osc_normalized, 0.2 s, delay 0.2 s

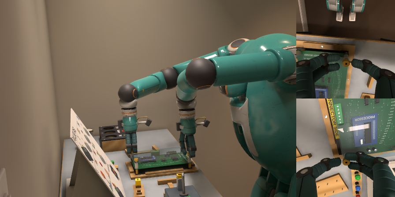R 529 -99 56, 0 0 -100, 11 99 0, 10, tips 0 -18 129, 12 6 129, -12 12 131. L 332 23 56, 0 0 -100, -3 100 0, 23, tips 0 21 130, 12 -19 131, -12 -19 131. Base. Camera 707 1694 600, -14 -97 -18, -99 15 -7

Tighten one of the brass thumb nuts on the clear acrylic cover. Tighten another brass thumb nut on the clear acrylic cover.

[0.000, 0.000, 0.000, 0.000, 0.000, 0.000, 0.62, 0.000, 0.006, 0.000, 0.000, -0.026, 0.000, 0.000, -0.009, 0.001, 0.000, 0.000, 0.000, 0.000, 0.000, 0.000, 0.65, 0.000, 0.000, 0.000, 0.000, 0.000, 0.000, 0.000, 0.000, 0.000, 0.000, 0.000, 0.000]
